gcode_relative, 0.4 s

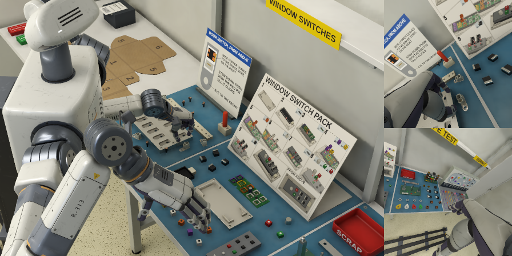R 350 -395 545, 0 0 -100, 100 0 0, 96, tips 15 -12 123, 21 106 124, 4 106 125, -13 107 122, -28 104 102. L 318 450 47, 5 4 -100, -75 -66 -6, 19, tips 15 -23 125, 15 -70 126, 7 -43 74, -9 -40 66, -21 -39 60. Base. Camera 423 -1174 1392, -4 78 -63, 100 5 0

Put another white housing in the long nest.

T2 G91 G1 X3.5 Y-4.5 Z-2.3 A0.0 B0.0 C0.0 S18.6
